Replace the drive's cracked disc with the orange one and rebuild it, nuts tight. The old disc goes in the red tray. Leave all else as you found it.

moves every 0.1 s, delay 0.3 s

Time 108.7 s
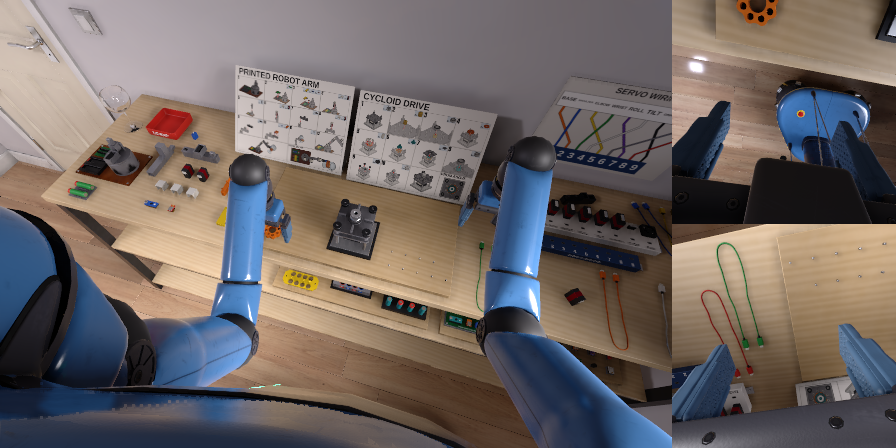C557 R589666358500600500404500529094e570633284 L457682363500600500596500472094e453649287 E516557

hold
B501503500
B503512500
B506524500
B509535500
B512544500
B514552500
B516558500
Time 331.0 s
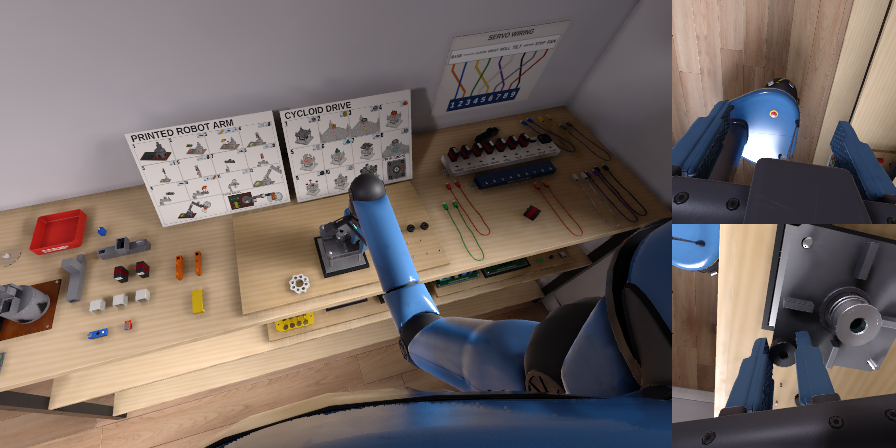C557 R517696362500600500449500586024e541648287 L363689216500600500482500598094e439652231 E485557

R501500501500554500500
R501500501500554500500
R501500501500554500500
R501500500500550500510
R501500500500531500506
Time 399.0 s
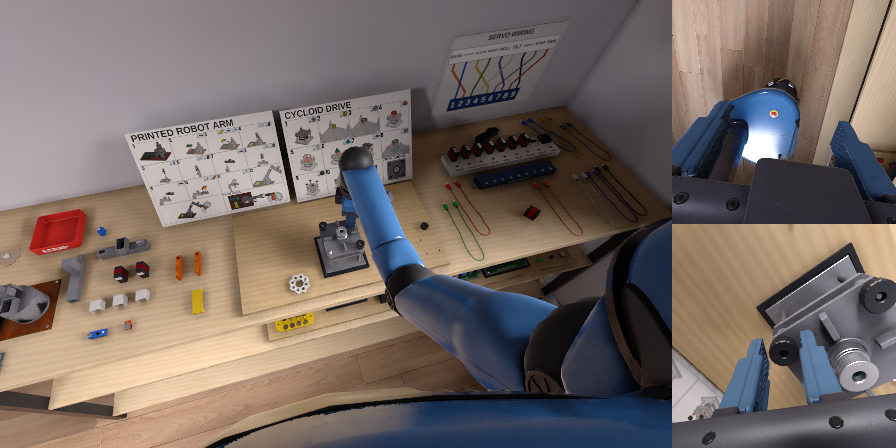C557 R512696382500600500496500400030e535638306 L363689216500600500482500598094e439652231 E485557

hold
hold
hold
R500499500500500500500
R500499500500504500500
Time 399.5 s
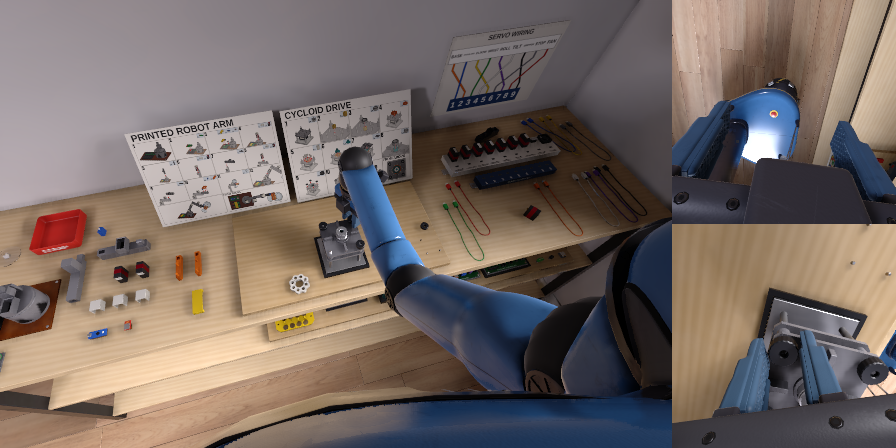C557 R512696382500600500565500424025e535638306 L363689216500600500482500598094e439652231 E485557

R500499500500525500500
R500499500500547500500
R501499500500557500500
R501499500500558500500
R501499500500558500500
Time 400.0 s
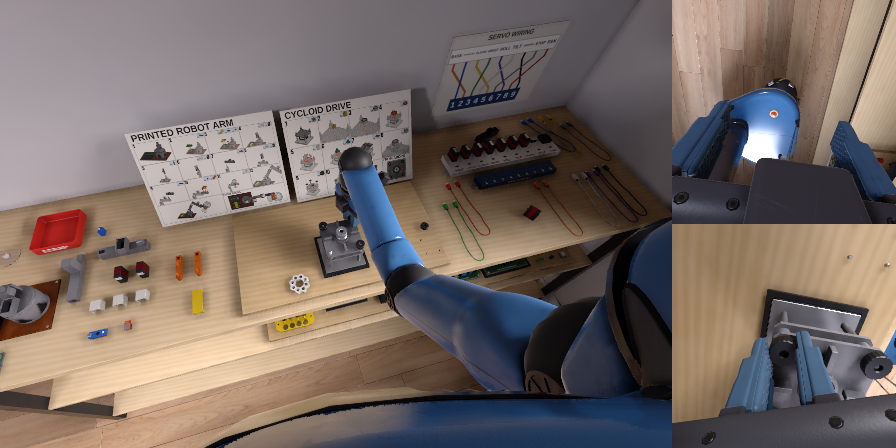C557 R512696382500600500552500415024e535638306 L363689216500600500482500598094e439652231 E485557

R500499500500559500500
R500499500500559500500
R500499499500559500500
R500499499500559500500
R500499499500559500500
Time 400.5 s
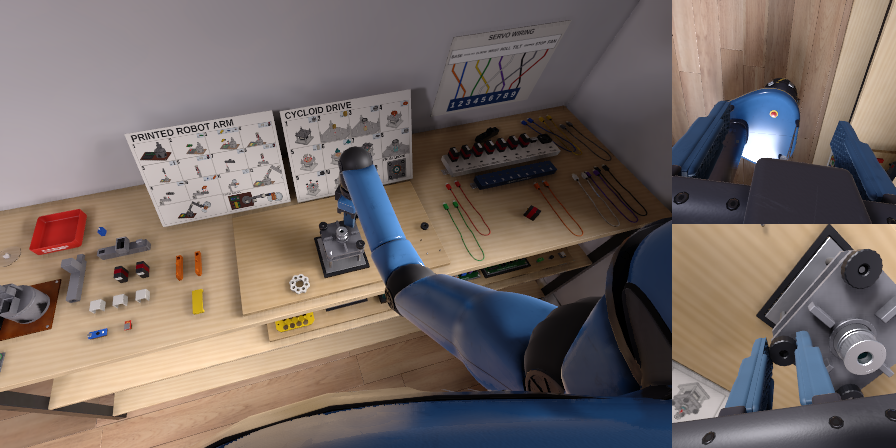C557 R512696382500600500447500415024e535638306 L363689216500600500482500598094e439652231 E485557

R500499499500559500500
R500499499500559500500
R500499499500558500500
R500499499500558500500
R500499499500559500500
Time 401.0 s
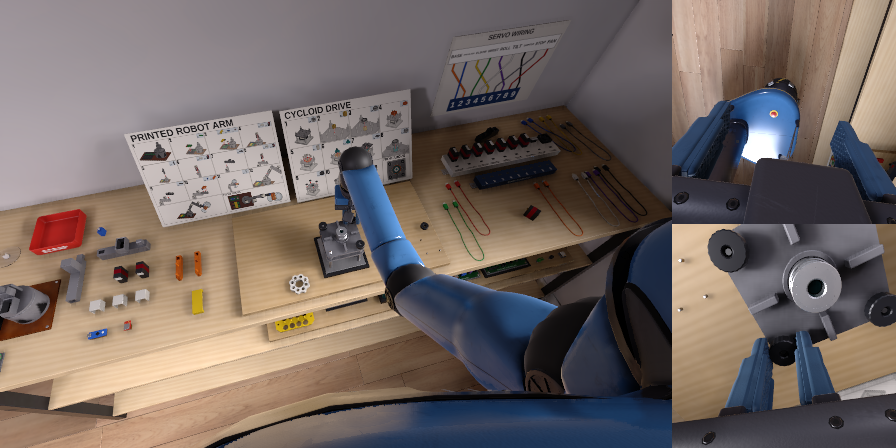C557 R512696382500600500401500511024e535638306 L363689216500600500482500598094e439652230 E485557

R500499499500559500500
R500499499500559500500
R500499500500559500500
R500499500500559500500
R500499500500559500500
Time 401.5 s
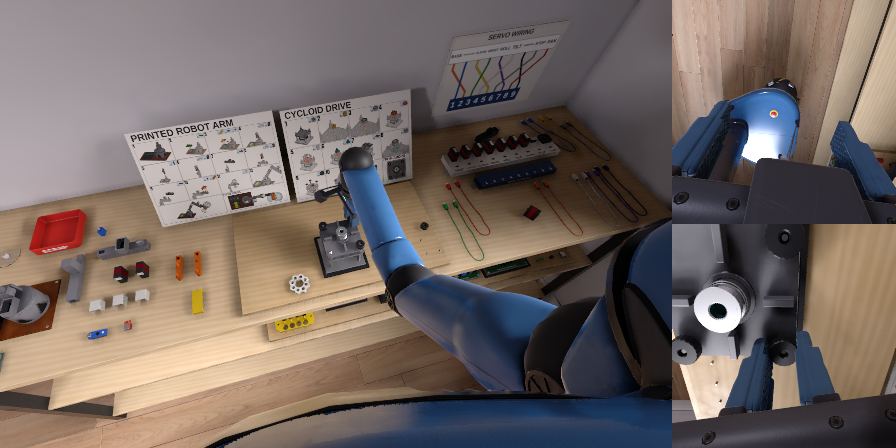C557 R512696382500600500467500594024e535638305 L363689216500600500482500598094e439652231 E485557

R500499500500558500500
R500499500500554500510
R500499500500534500506
R500499500500512500500
hold
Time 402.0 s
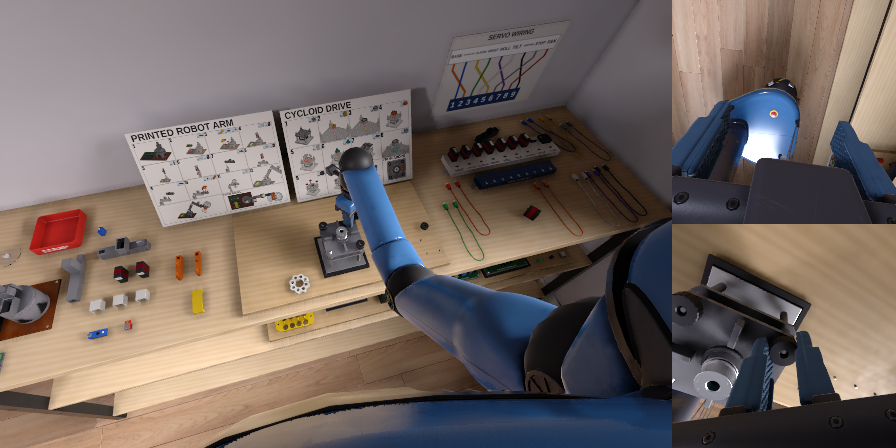C557 R512696382500600500571500571024e535638306 L363689216500600500482500598094e439652231 E485557

hold
hold
hold
hold
R500500500500475500500
R500500500500450500500
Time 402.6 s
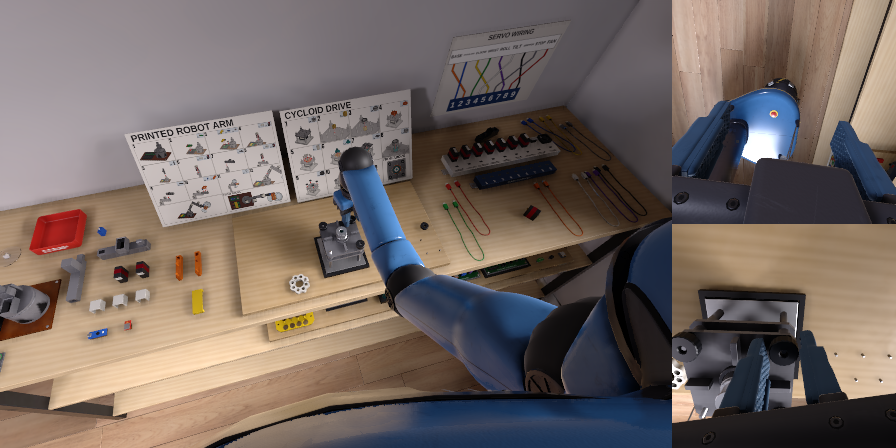C557 R512696382500600500589500546030e535638306 L363689216500600500482500598094e439652231 E485557

R500500500500442500500
R500500500500442500500
R500500500500441500500
R500499500500441500500
R500499500500442500500
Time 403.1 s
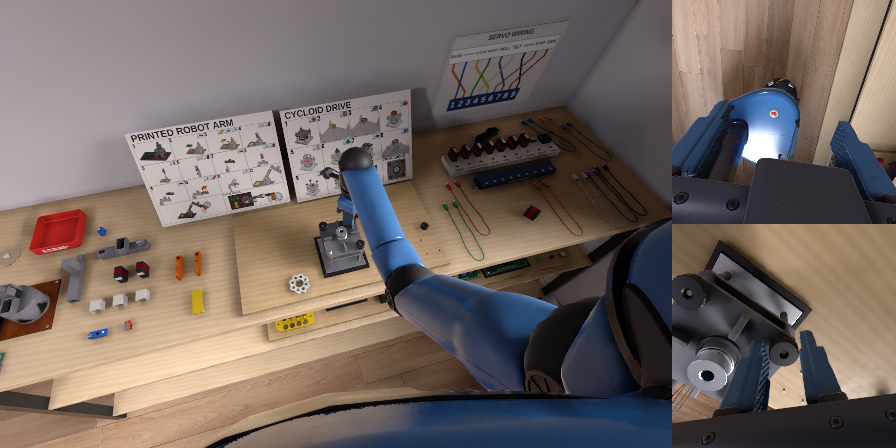C557 R512696382500600500537500593030e535638306 L363689216500600500482500598094e439652231 E485557

R500500499500441500500
R500500499500441500500
R500500500500442500500
R500500500500442500500
R500500500500442500500
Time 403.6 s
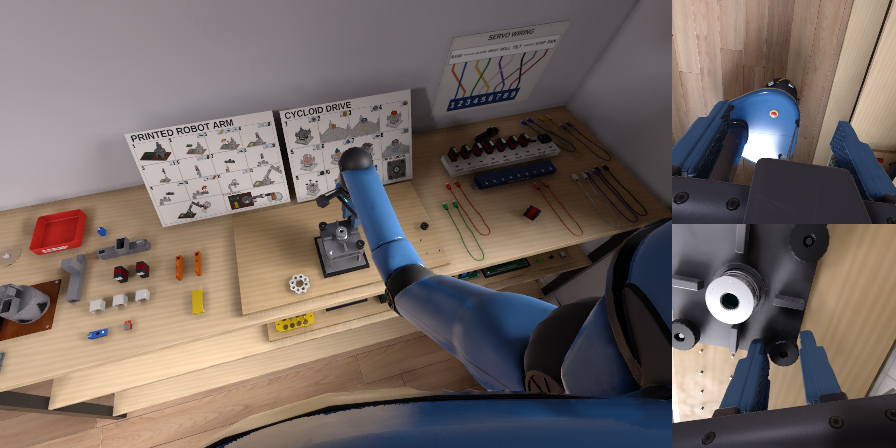C557 R512696382500600500432500574030e535638306 L363689216500600500482500598094e439652231 E485557

R500499500500441499500
R501499500500441499500
R500500500500442500500
R500500500500442500500
R500500500500441500500
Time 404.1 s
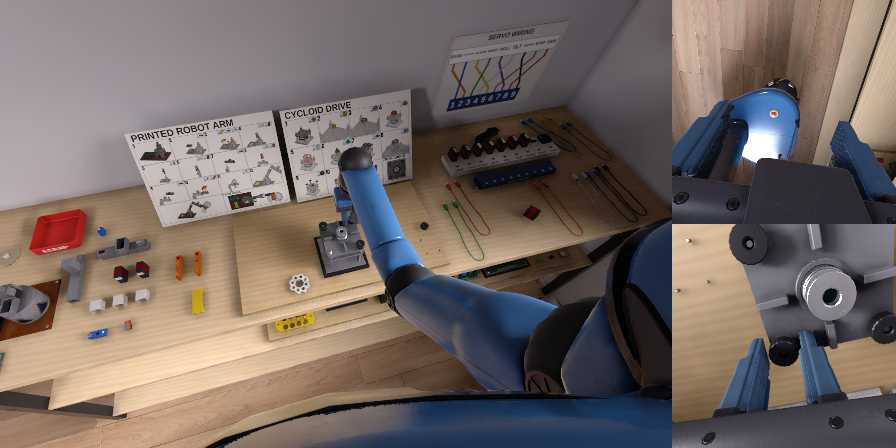C557 R512696382500600500404500471030e535638306 L363689216500600500482500598094e439652231 E485557

R500500500500441500500
R500500500500442500500
R500499500500442500500
R500499500500441500500
R501500500500441500500
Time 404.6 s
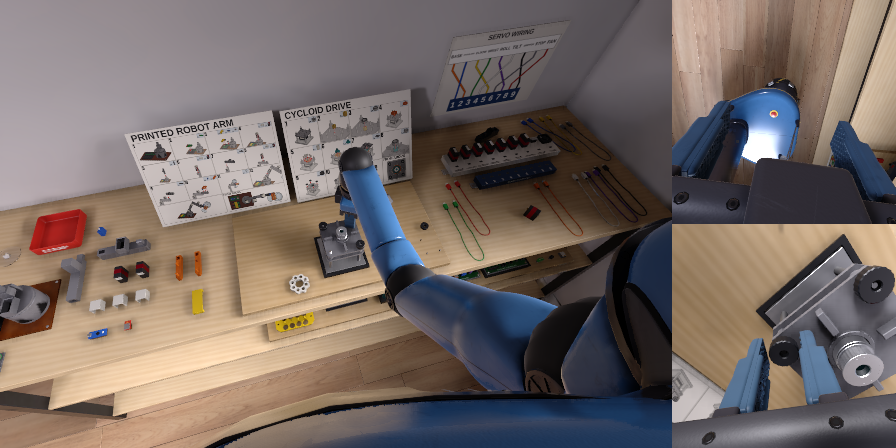C557 R512696382500600500484500401030e535638306 L363689216500600500482500598094e439652231 E485557

R501500499500441500500
R500499499500442500500
R500500500500442500500
R500500500501446500470
R500500500501466500500
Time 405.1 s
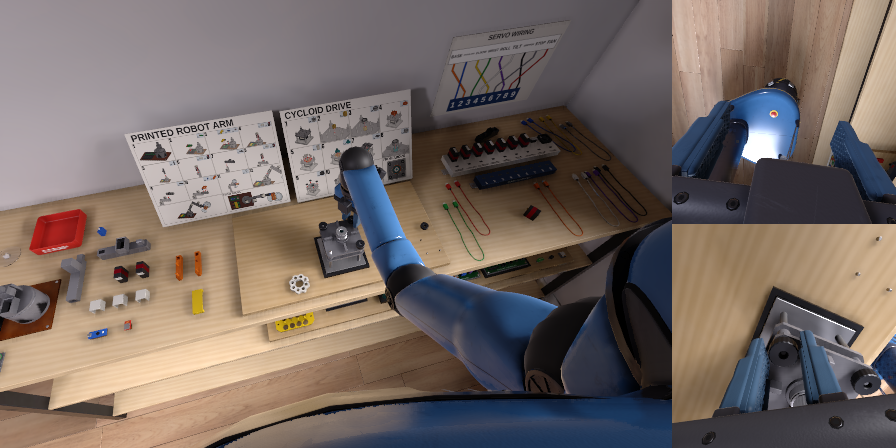C557 R512696382500600500582500443030e535638306 L363689216500600500482500598094e439652231 E485557

R500500500500488500500
hold
R500499500
hold
hold
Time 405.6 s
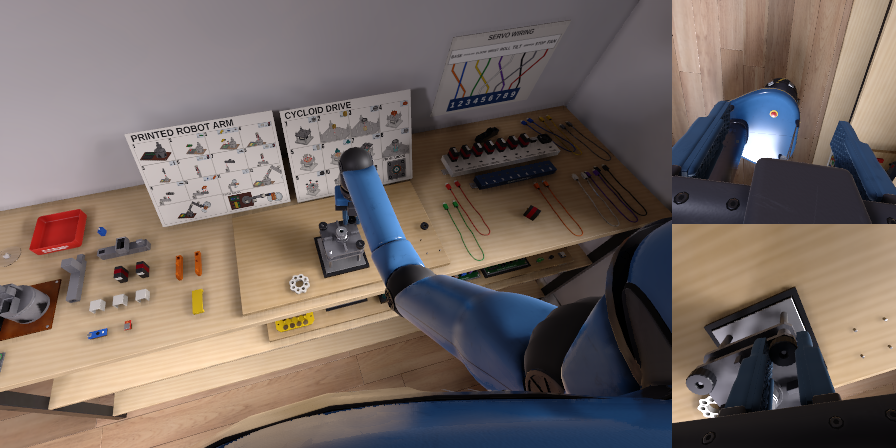C557 R512696382500600500600500503024e535638306 L363689216500600500482500598094e439652231 E485557

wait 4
R500499500500525500500
R500499500500550500500
R500499500500558500500
R500499500500558500500
R500499500500558500500
R500499500500559500500
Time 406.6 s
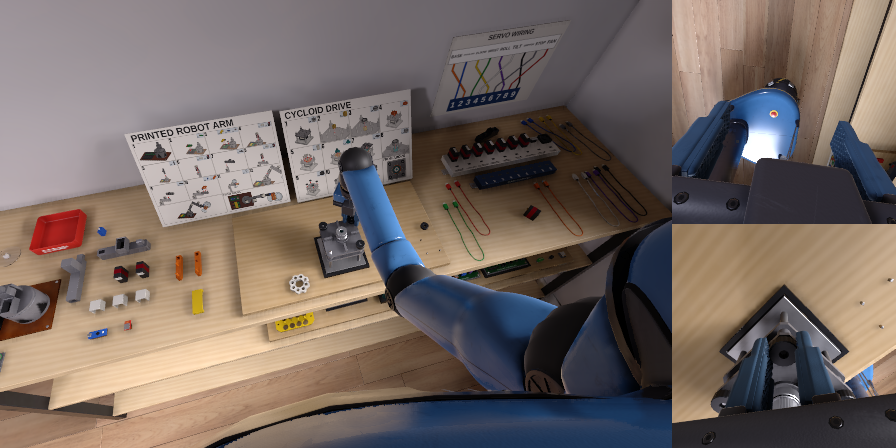C557 R512696382500600500590500456024e535638306 L363689216500600500482500598094e439652231 E485557

R500499500500559500500
R500499500500558500500
R500499500500558500500
R500499500500559500500
R500499499500559500500
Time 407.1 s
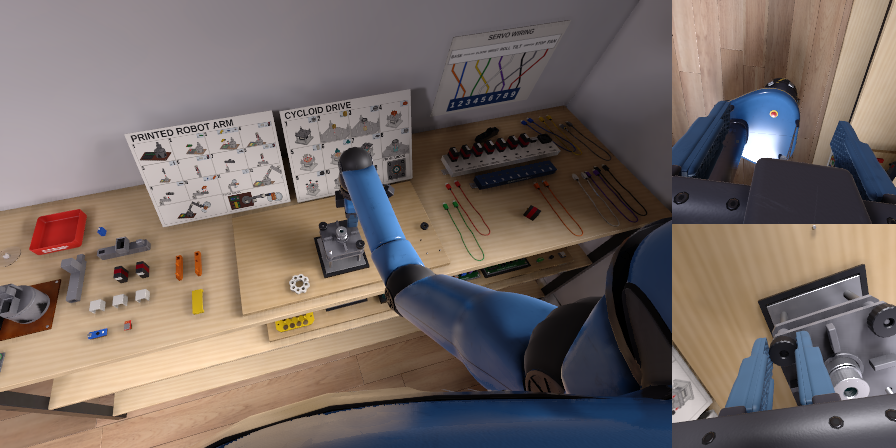C557 R512696382500600500500500400024e535638306 L363689216500600500482500598094e439652231 E485557

R500499499500559500500
R500499499500559500500
R500499499500558500500
R500499499500558500500
R500499499500559500500
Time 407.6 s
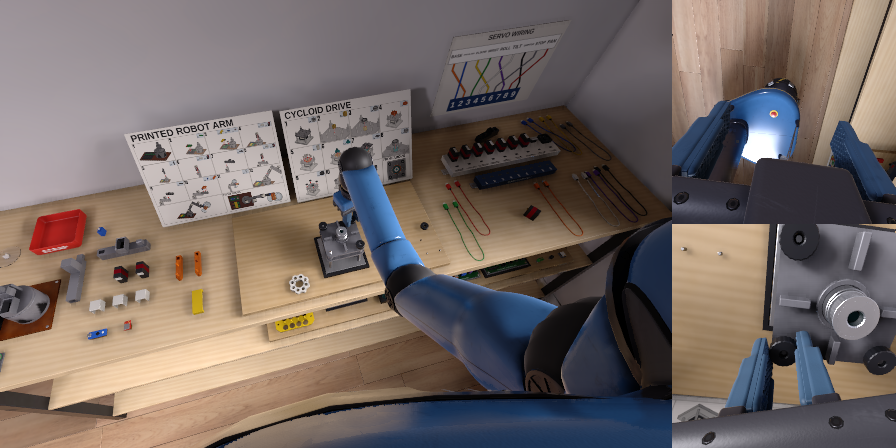C557 R512696382500600500410500457024e535638306 L363689216500600500482500598094e439652230 E485557

R500499499500559500500
R500499499500559500500
R500499499500559500500
R500499499500558500500
R500499499500558500500
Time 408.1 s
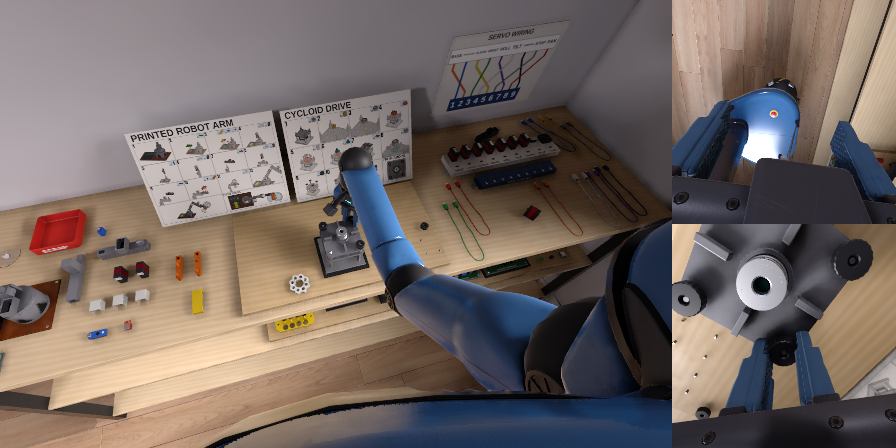C557 R512696382500600500422500562024e535638306 L363689216500600500482500598094e439652230 E485557

R500499499500559500500
R500499500500559500500
R500499500500559500500
R500499500500559500500
R500499500500556500500
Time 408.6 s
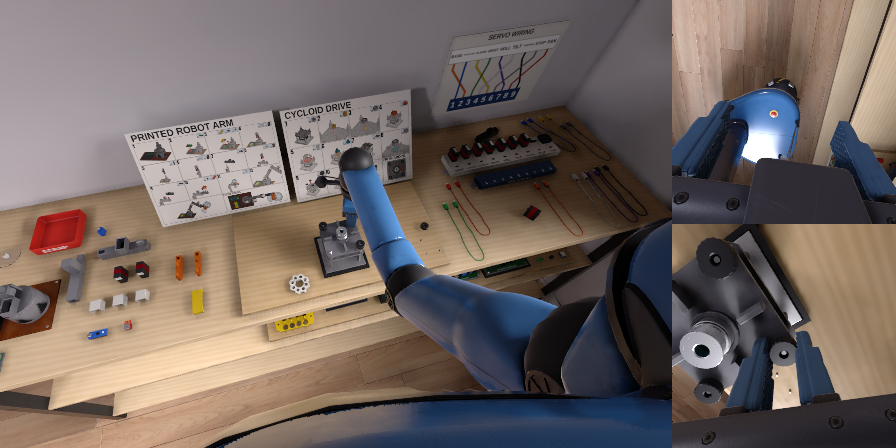C557 R512696382500600500522500598024e535638305 L363689216500600500482500598094e439652231 E485557

R500499500500535500500
R500500500500489500500
hold
hold
hold
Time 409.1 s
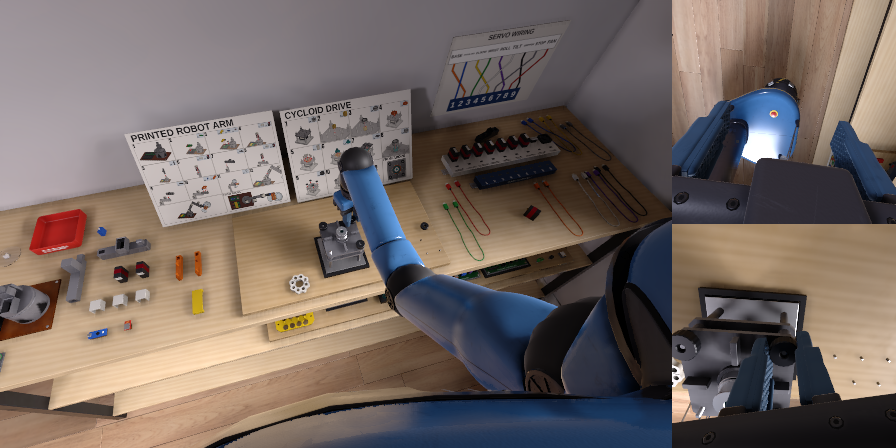C557 R512696382500600500585500552024e535638306 L363689216500600500482500598094e439652231 E485557

hold
R501500499500510500500
R501500499500520500513
R500500500500516500500
hold
hold
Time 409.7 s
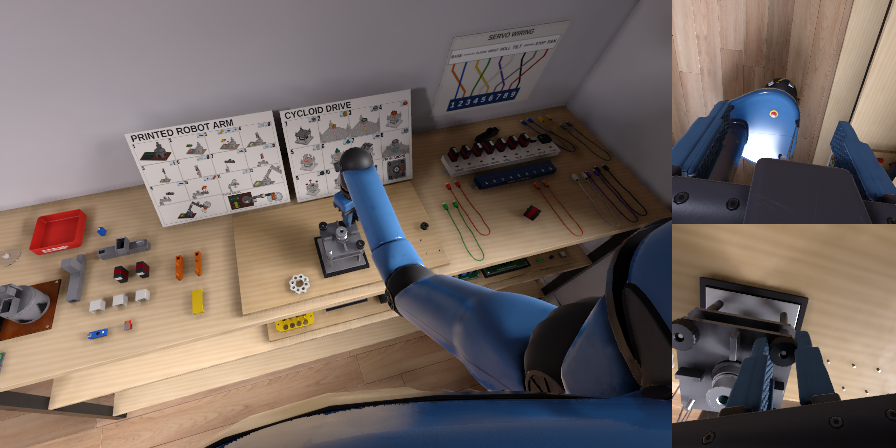C557 R512696382500600500583500556024e535638306 L363689216500600500482500598094e439652231 E485557

hold
R500499500500501500500
R500498500
R500491499
R503484500500497500500
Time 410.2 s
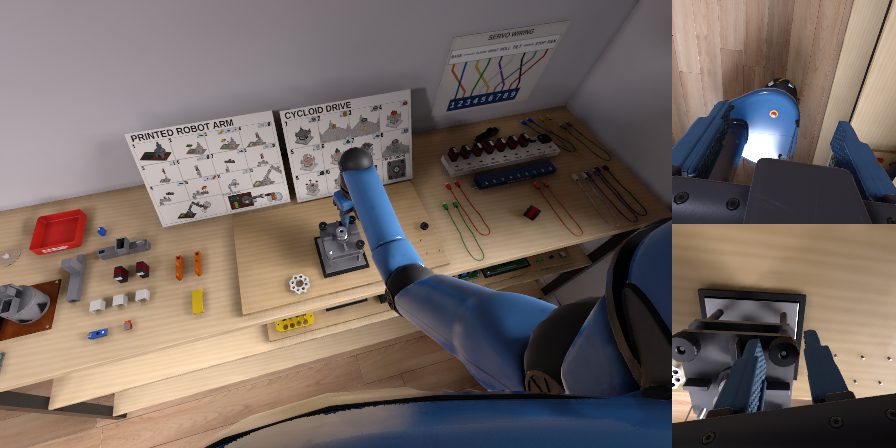C557 R512696382500600500588500548036e535638306 L363689216500600500482500598094e439652231 E485557

R515485502500479500500
R527490505500459500500
R534499506500451500500
R537507507500450500500
R537511506500449499500
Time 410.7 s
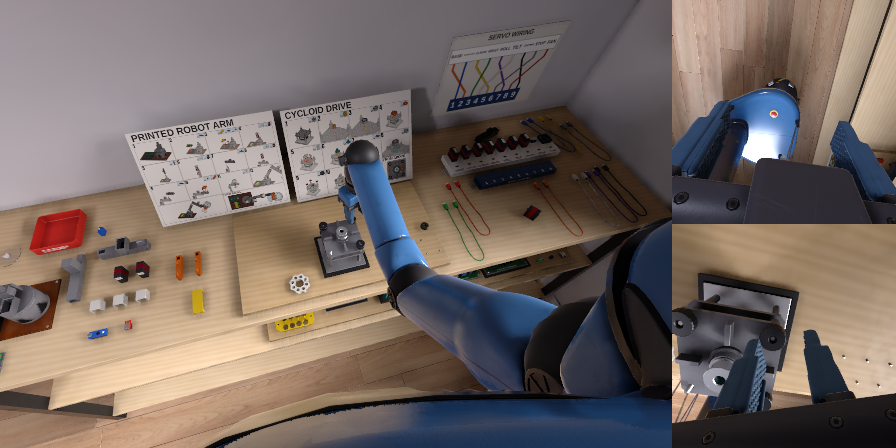C557 R516691383500600500575500566036e536638306 L363689216500600500482500598094e439652231 E485557

R535513506500449499500
R535515506500449500500
R535515506500449500500
R534515506500450500500
R535515506500450500500
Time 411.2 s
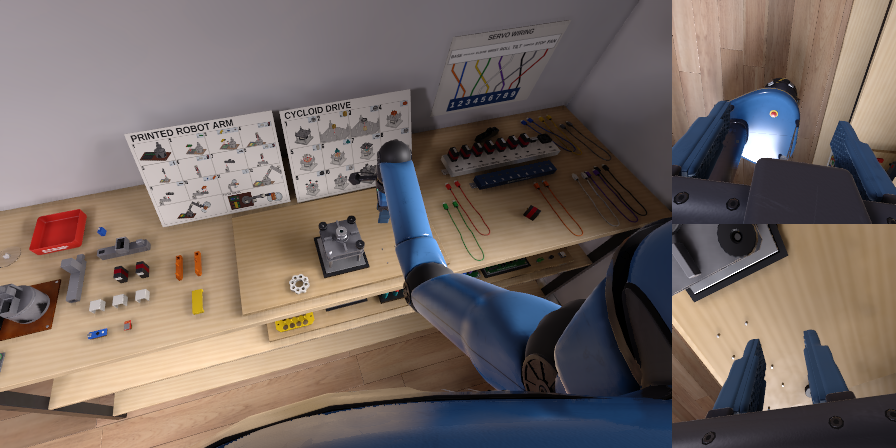C557 R536696387500600500489500599036e543639307 L363689216500600500482500598094e439652231 E485557

R535515506500449500500
R535515506501449500500
R535515506501450500500
R534516506500450499500
R528518505500449499500
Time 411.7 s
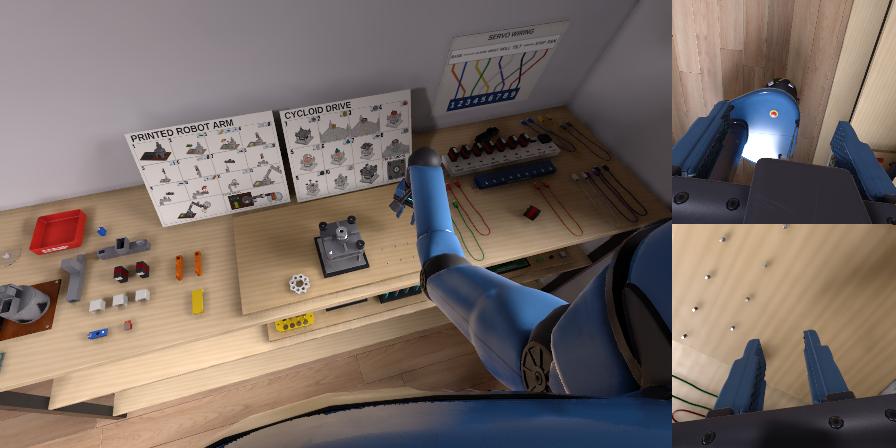C557 R555704390499600500412500547036e551637310 L363689216500600500482500598094e439652231 E485557

R521520503500452500500
R511513502501471500500
R503504501501490499500
hold
hold
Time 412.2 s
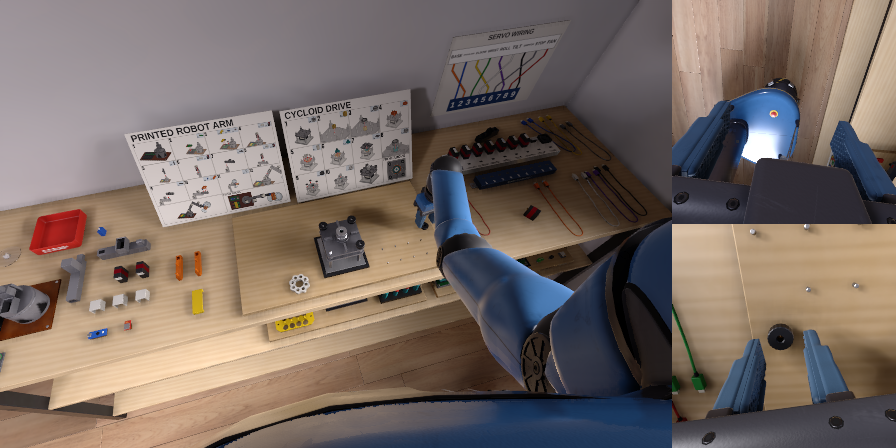C557 R570714392499600499408499460036e558631317 L363689216500600500482500598094e439652231 E485557

R500504499500501500500
R500509499
R500511500
R500510500
R500506500
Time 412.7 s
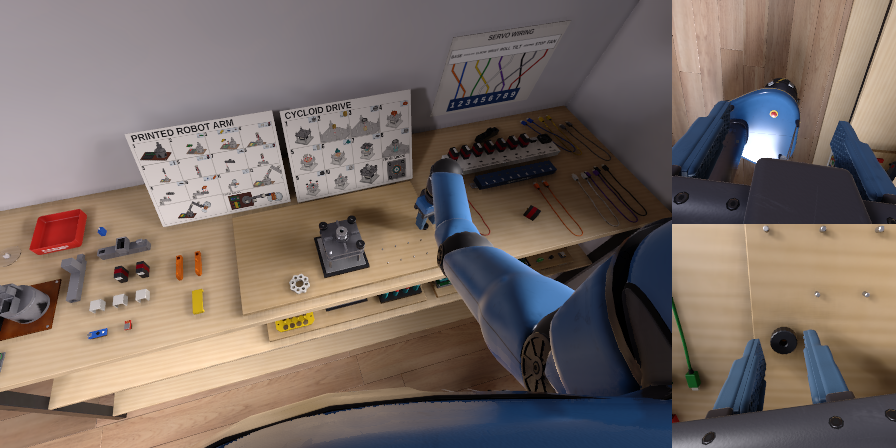C557 R571716392500600500410500457036e559630318 L363689216500600500482500598094e439652231 E485557

hold
hold
R500500499500500500464
hold
hold
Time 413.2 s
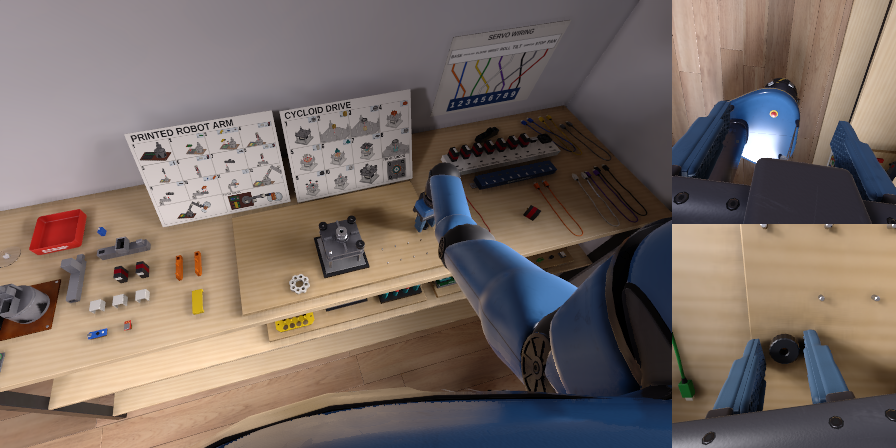C557 R571720392500600500410500457036e559628320 L363689216500600500482500598094e439652231 E485557

hold
hold
hold
hold
hold
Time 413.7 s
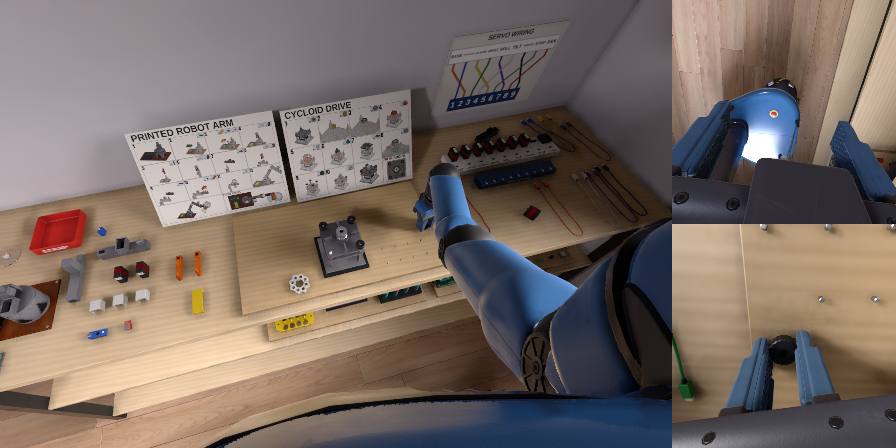C557 R571720392500600500410500457024e559628320 L363689216500600500482500598094e439652231 E485557

R500495500
R498490499500497500500
R488483494500483500500
R477477487500468500500
R468475482500460500500
R461476479499455500500
R458477477499452500500
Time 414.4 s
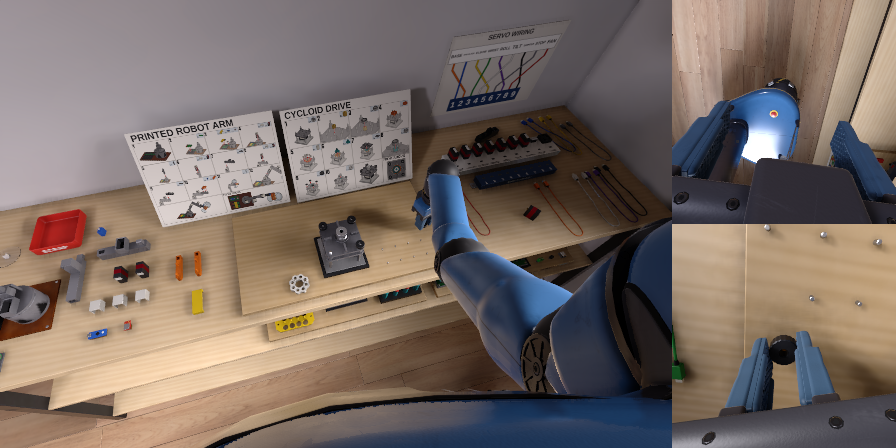C557 R567714391500600500419500442024e557632316 L363688216500600500482500598094e439652230 E485557

R457477477499452501500
R457477478499452501500
R457477478499452500500
R457477477500452500500
R457477477500452501500
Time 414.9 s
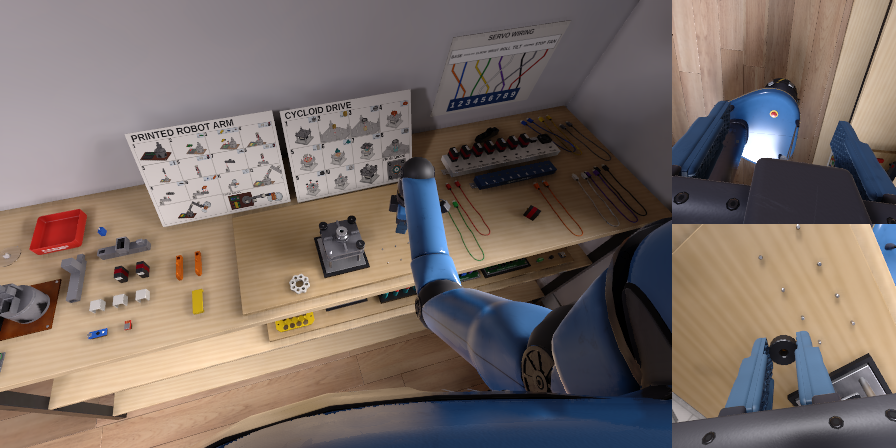C557 R545701379500600500492500400024e549643300 L363689216500600500482500598094e439652231 E485557

R456480476499452500500
R454485476499452500500
R453491476499452500500
R453496475499452501500
R457503477500452501500
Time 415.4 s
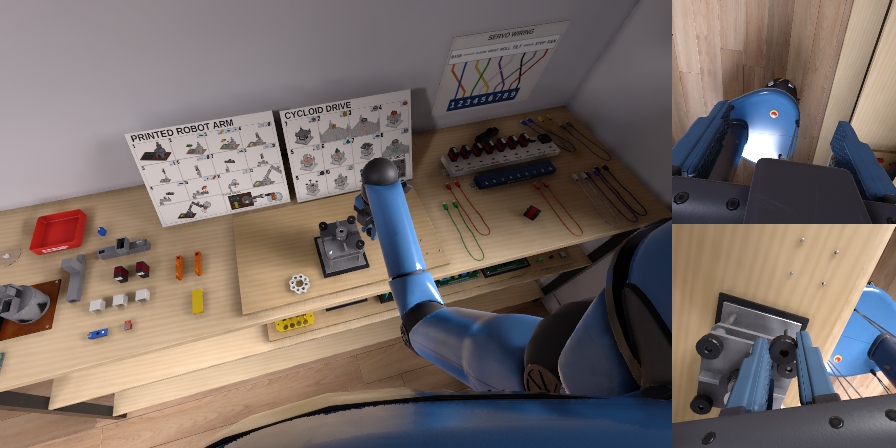C557 R521689367501600500574500433024e542646291 L363689216500600500482500598094e439652231 E485557

R463510481500452501500
R476510487500465500500
R490505495500485500500
hold
hold
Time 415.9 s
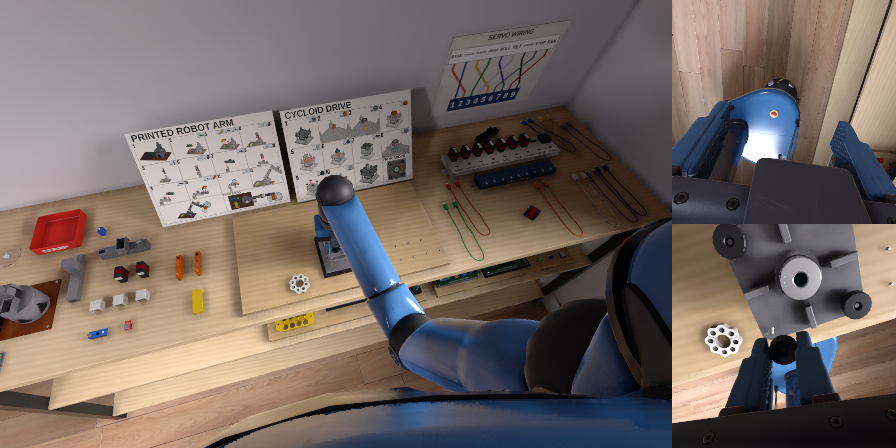C557 R499690355500600500599500516024e536647286 L363689216500600500482500598094e439652231 E485557

R501499500
hold
R500500500
R499501502
R499502504
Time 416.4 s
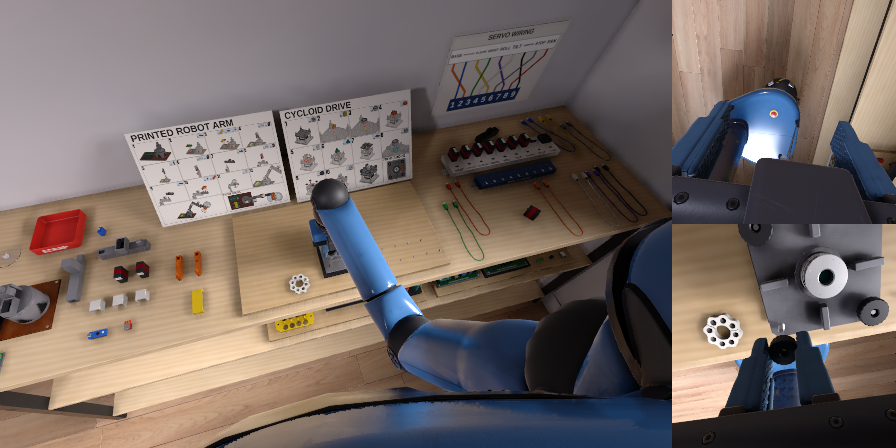C557 R497690354500600500597500523024e535647285 L363689216500600500482500598094e439652231 E485557

R499503505
R499503505
R500503503
R500504501
R500505499
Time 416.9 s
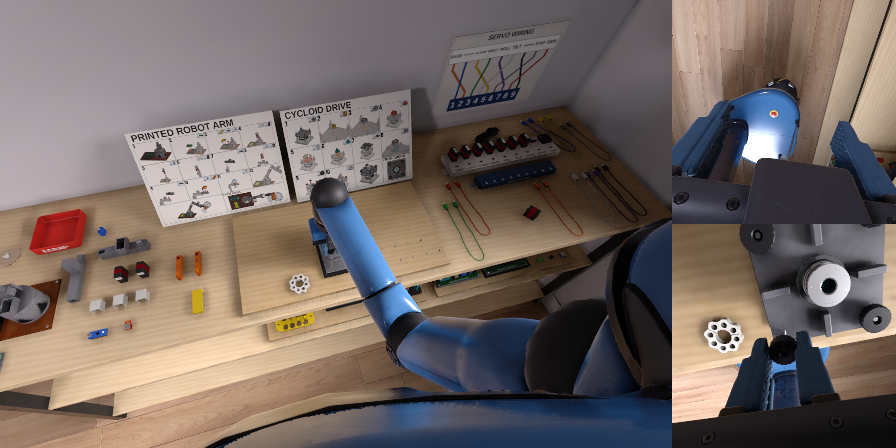C557 R497692356500600500597500523024e534647286 L363689216500600500482500598094e439652231 E485557

R500505499
R500504500
R501505499
hold
R501501499
